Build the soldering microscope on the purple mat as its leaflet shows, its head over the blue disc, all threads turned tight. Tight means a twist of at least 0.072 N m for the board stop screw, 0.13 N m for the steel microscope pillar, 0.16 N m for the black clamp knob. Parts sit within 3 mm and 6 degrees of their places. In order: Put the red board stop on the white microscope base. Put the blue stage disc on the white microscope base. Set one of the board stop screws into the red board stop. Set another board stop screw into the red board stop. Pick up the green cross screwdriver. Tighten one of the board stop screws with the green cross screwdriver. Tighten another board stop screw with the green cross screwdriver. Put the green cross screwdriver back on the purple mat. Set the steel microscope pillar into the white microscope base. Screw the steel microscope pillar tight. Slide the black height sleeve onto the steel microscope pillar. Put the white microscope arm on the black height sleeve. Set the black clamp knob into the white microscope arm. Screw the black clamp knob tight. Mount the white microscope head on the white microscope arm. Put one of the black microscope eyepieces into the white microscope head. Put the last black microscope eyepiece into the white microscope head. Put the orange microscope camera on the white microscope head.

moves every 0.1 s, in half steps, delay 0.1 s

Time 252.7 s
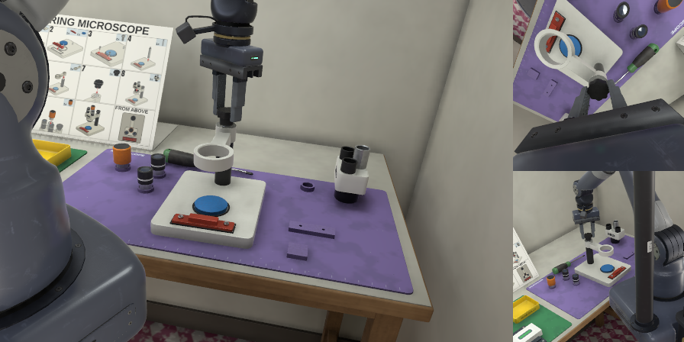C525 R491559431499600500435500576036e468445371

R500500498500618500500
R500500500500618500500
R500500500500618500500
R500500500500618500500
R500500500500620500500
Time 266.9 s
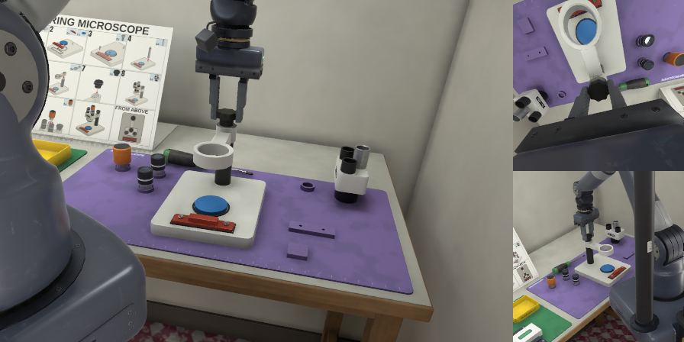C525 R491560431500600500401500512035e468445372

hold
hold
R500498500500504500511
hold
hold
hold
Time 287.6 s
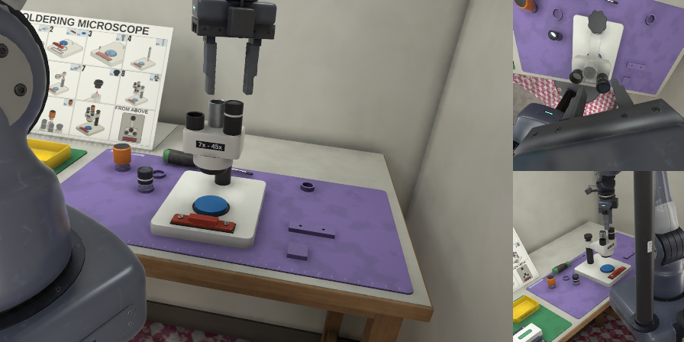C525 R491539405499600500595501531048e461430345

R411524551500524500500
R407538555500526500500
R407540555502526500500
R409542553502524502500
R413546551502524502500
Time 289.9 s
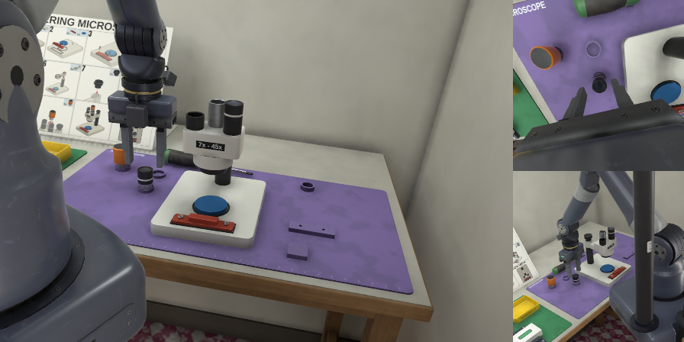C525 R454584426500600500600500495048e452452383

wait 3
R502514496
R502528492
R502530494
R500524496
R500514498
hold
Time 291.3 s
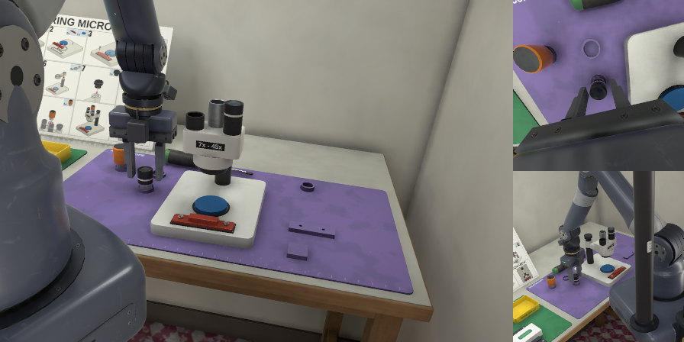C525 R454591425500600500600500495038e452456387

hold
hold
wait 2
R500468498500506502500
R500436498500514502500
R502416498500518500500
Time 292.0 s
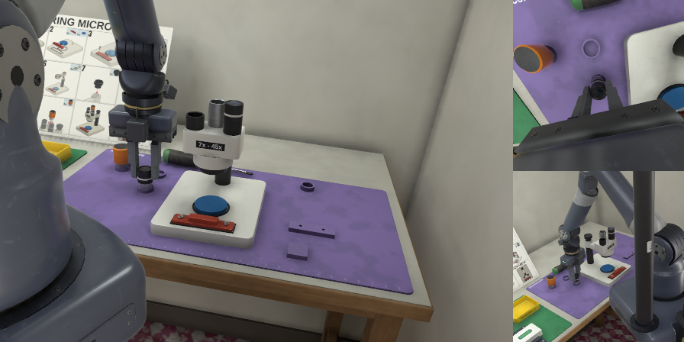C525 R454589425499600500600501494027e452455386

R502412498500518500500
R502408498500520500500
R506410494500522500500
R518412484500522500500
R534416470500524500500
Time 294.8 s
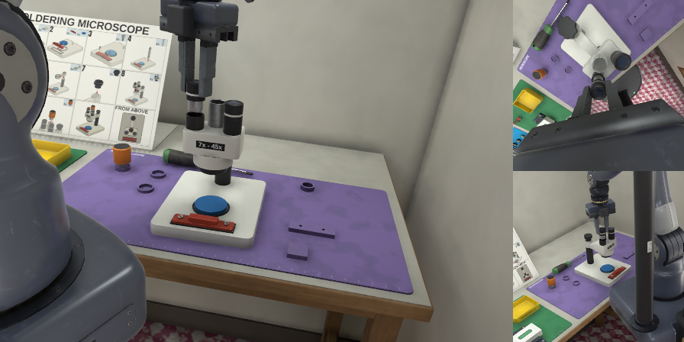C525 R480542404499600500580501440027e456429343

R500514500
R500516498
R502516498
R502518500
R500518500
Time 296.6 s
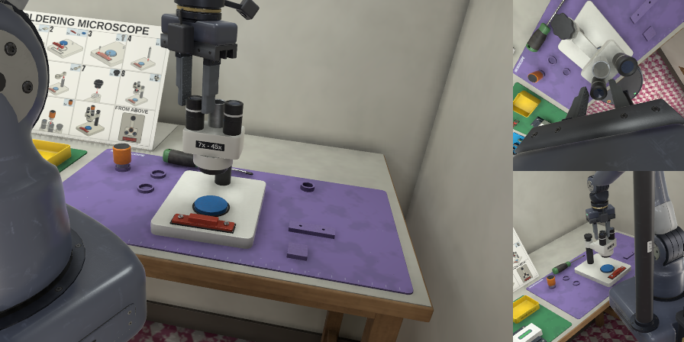C525 R480546405499600500579500439040e458430346

R458468540500520500500
R439508561500522500500
R427548571500520500500
R423566577500520500500
R421568579502520502500
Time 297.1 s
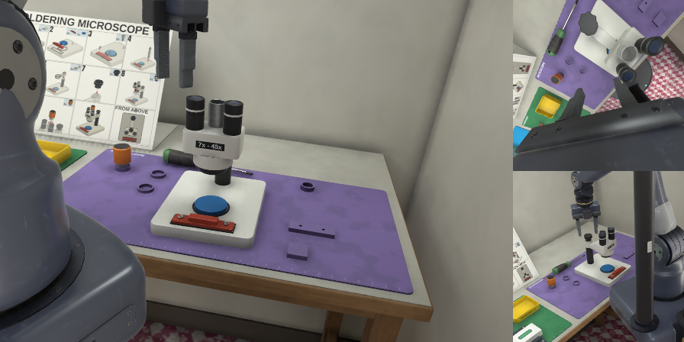C525 R467543417500600500568500427056e454432351

R421566577502520502500
R419568579502520500500
R423568577502520500500
R429570569502518502500
R447576553502514502500
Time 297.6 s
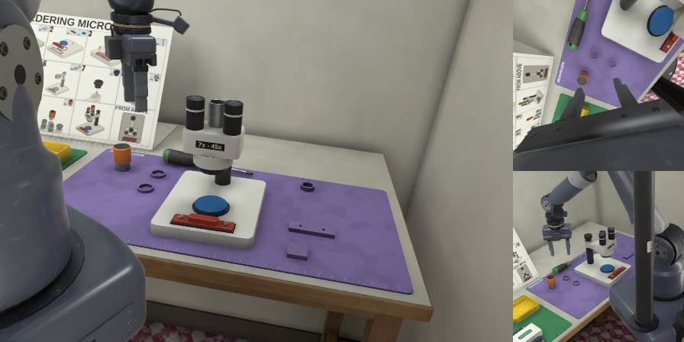C525 R445561438500600499553500415056e447445375

R466580534502508502500
R484574516502504500500
R494560504
R500534500
R502512498
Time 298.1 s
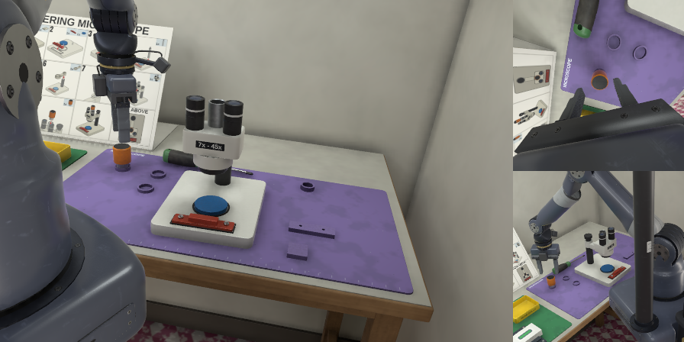C525 R437581446500600500546500411056e442459390

hold
hold
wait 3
R502496498
hold
hold
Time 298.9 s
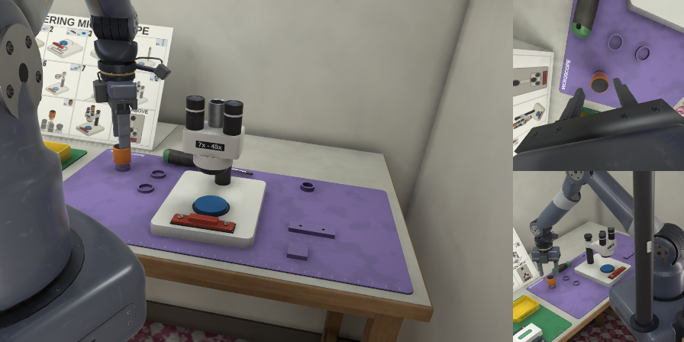C525 R437582446500600500546500411056e442459390

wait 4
R500516494
R498534492
R498536496
R500528498
R500516498
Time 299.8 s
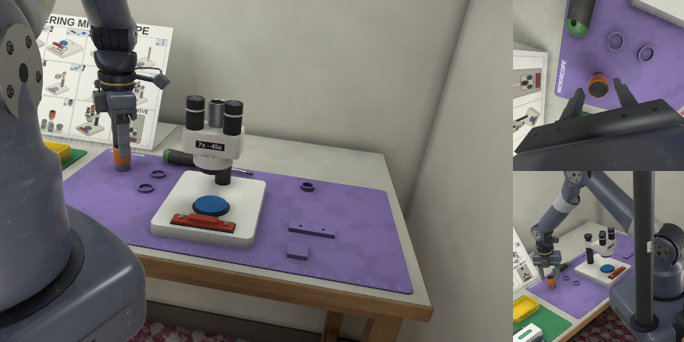C525 R436588445500600500546500411056e442463393

hold
hold
R502498498500500502469
hold
R502498498500500500500
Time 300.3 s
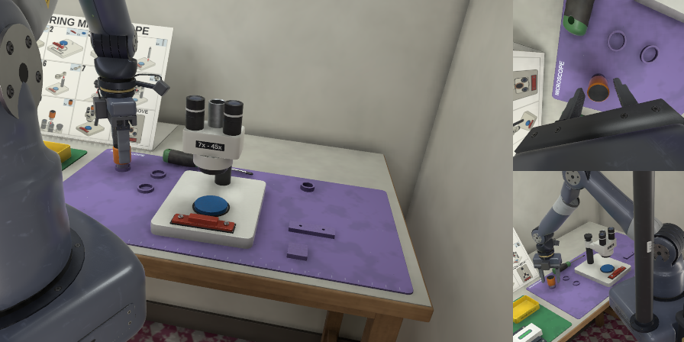C525 R436590445499600500546500411056e442464394

R500498498
hold
hold
hold
hold
R502470498500506500500
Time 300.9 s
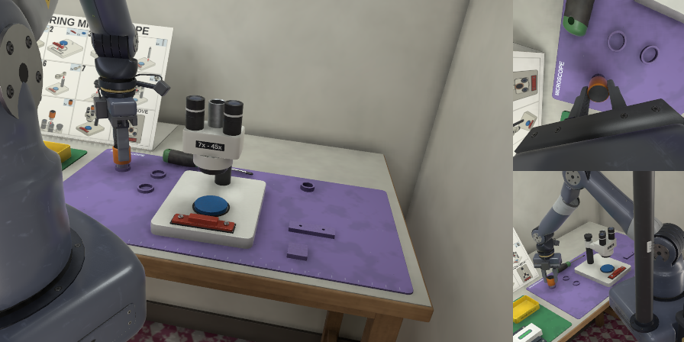C525 R437590445499600500546500411035e442464394

R508442494500510500500
R524428480500514500500
R544424466500518500500
R561420453500522500500
R571420445500524500500
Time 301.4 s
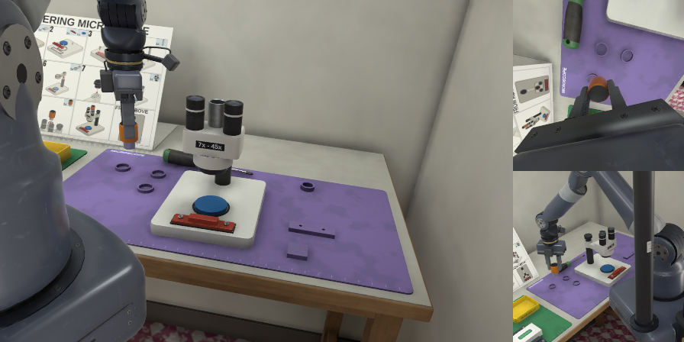C525 R443574441499600500535501406035e445454385

R577420441500524500500
R579420441498524500500
R575422443498524500500
R577420441500524498500
R579420439500524498500
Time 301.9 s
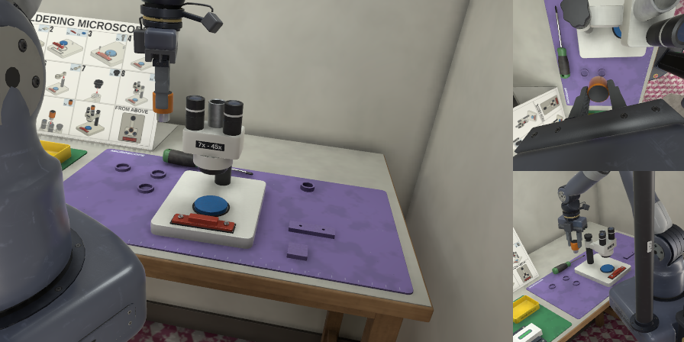C525 R464552426499600500512501401035e454438365

R579420439498524500500
R577424443498522500500
R571436447498520498500
R554476459500516498500
R534514476500510500500
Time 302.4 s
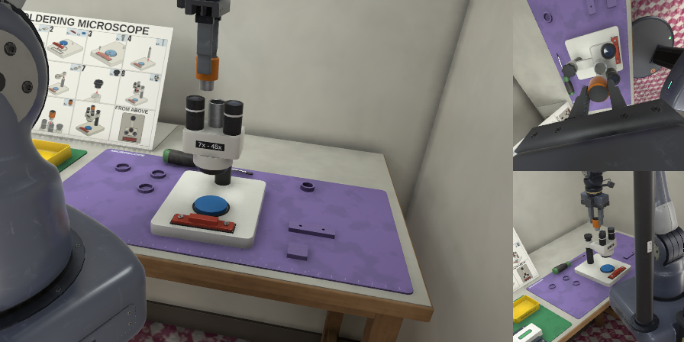C525 R484534411499600501491501400035e457430345

R516520488498506500500
R506508496
hold
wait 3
R500500500
hold
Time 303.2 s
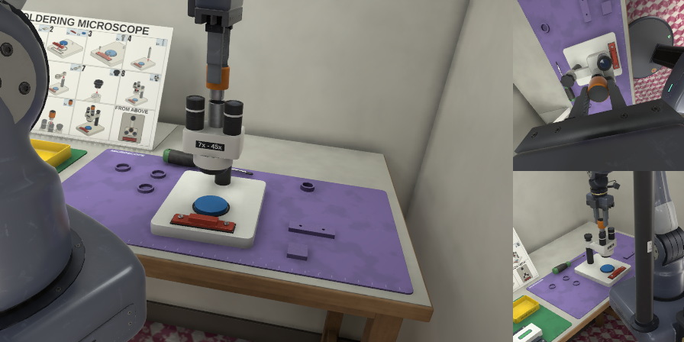C525 R487537409499600500488500401035e459430345

hold
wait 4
R504502498
R506506496
R504510496
R500512498
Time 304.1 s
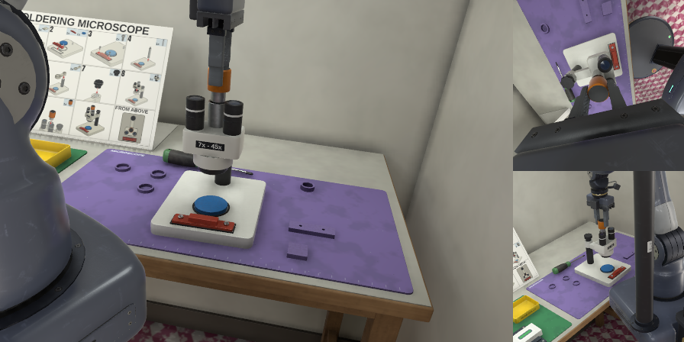C525 R488538409499600500488500401035e459431346

R500514500
R502516500
R500518500
R500516500
R500510498
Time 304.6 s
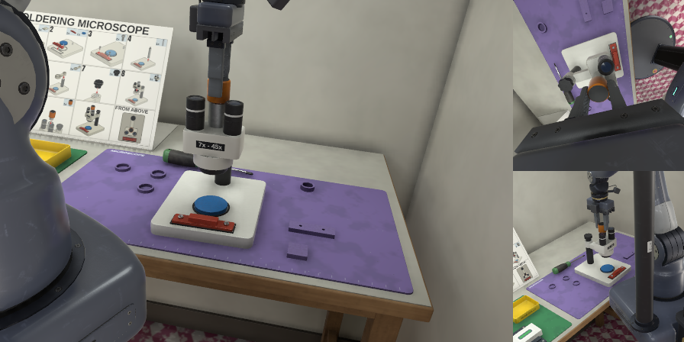C525 R488542409499600500488500401035e460431348

hold
hold
R500506500500500500514
hold
hold
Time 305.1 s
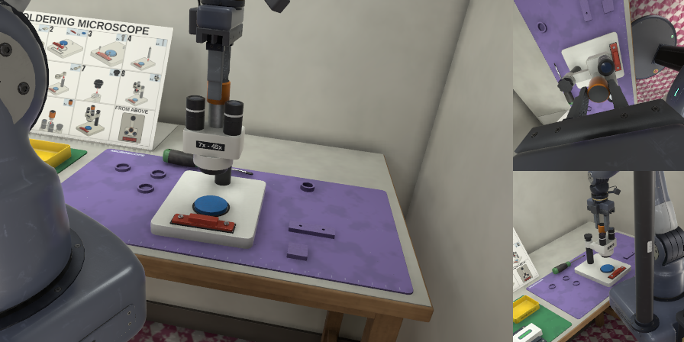C525 R488543409499600500488500401043e461432348

hold
R502498498
hold
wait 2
R500478498
R500454498
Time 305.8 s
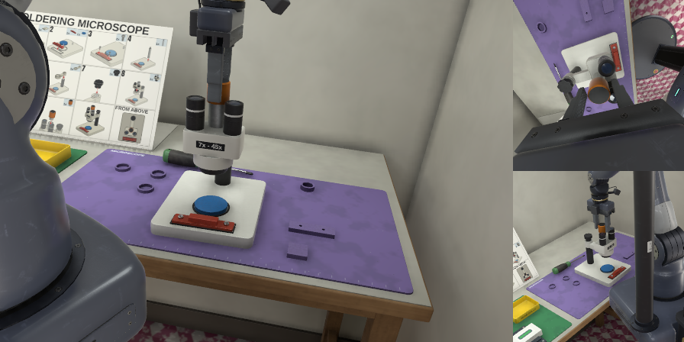C525 R488543409500600500488500401049e461432349

R500434498
R500426498
R500434498
R500452498
R500474498
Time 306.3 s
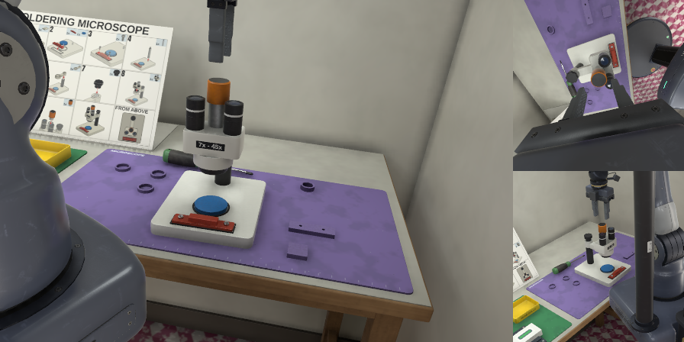C525 R488527409500600500488500401049e457429341

R500492498
hold
hold
hold
hold
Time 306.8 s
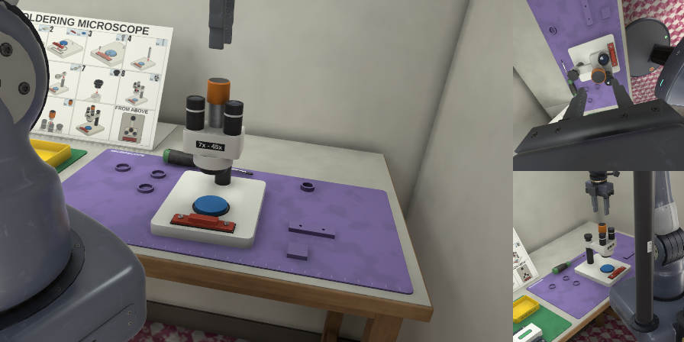C525 R488524409499600500488500401049e456429339

hold
hold
hold
hold
hold
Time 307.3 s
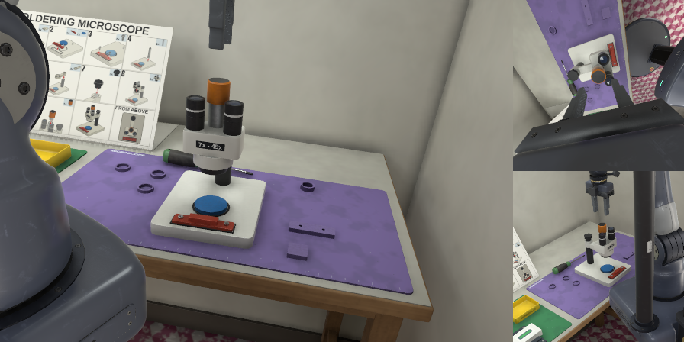C525 R488524409499600500488500401049e456429339

done
